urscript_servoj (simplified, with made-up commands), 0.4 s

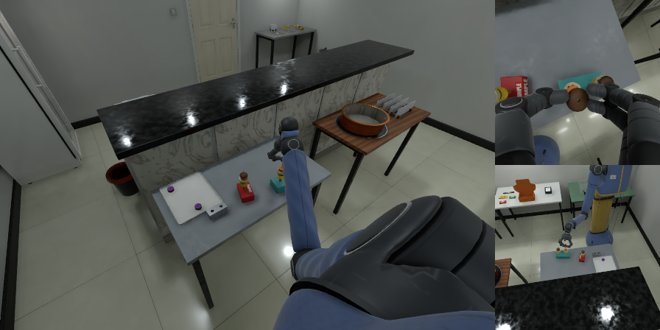R joints 15 15 34 101 -1 -101 83, 685 -739 218, 24 -26 -93, -48 -87 12, 28, tips 0 -26 159, 15 22 159, -15 27 160. Torso joints 933. Base. Head -38 42. Camera 121 -60 955, 58 -46 -67, -62 -78 0
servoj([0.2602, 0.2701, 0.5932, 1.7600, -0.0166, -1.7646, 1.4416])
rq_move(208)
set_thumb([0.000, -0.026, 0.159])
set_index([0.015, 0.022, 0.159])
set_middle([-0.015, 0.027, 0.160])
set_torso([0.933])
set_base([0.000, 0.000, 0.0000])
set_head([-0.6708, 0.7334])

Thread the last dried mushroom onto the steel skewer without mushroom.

servoj([0.2585, 0.2679, 0.5868, 1.7391, -0.0126, -1.7357, 1.4439])
rq_move(232)
set_thumb([0.000, -0.022, 0.157])
set_index([0.015, 0.023, 0.159])
set_middle([-0.015, 0.022, 0.159])
set_base([0.000, 0.000, 0.0001])
